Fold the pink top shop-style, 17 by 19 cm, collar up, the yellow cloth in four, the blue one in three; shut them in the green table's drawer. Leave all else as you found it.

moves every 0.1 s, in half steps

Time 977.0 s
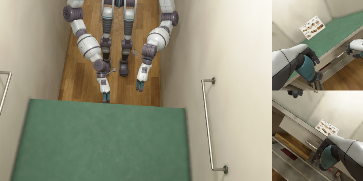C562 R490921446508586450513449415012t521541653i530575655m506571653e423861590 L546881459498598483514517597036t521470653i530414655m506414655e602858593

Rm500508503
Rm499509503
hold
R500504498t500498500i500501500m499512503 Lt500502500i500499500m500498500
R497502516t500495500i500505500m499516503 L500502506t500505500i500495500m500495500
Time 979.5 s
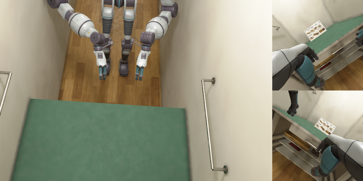C562 R481898489504593462511462408070t521513653i530603655m505603655e393855613 L545881484497596473511528596080t521492653i530392655m506392655e604863621

R500492506
R500500500
hold
L500500500
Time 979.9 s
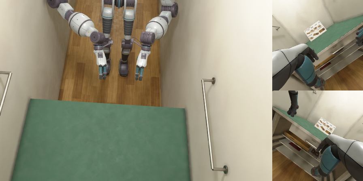C562 R481898489504593463511462408070t521513653i530603655m505603655e392854614 L545881483497596473511528596080t521492653i530392655m506392655e604863621

hold
hold
hold
hold
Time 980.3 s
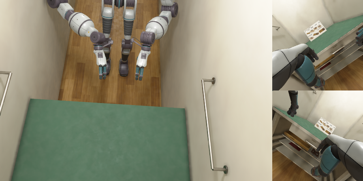C562 R481898489504593463511462408070t521513653i530603655m505603655e392854614 L545881484497596473511528596080t521492653i530392655m506392655e604863621

hold
hold
hold
hold
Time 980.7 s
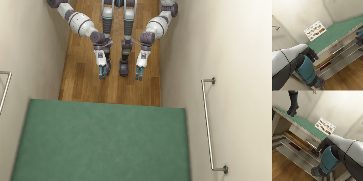C562 R481898489504593463511462408070t521513653i530603655m505603655e392854614 L545881484497596473511528596080t521492653i530392655m506392655e604863621

done
